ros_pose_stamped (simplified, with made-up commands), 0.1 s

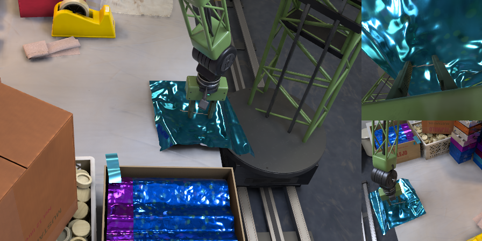R 586 -21 753, 0 0 -100, 72 -69 0, 48. Base. Camera 1455 486 1821, -56 -37 -74, -65 75 13
pose: {position: {x: 0.5856, y: -0.0208, z: 0.7532}, orientation: {x: 0.919, y: 0.394, z: 0.000, w: 0.001}}
gripper: {position: 0.0479}
base: {forward: 0.0000, left: 0.0000, turn_left: 0.000}

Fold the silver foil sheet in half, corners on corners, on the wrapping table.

pose: {position: {x: 0.5814, y: -0.0164, z: 0.7522}, orientation: {x: 0.919, y: 0.394, z: 0.000, w: 0.001}}
gripper: {position: 0.0482}
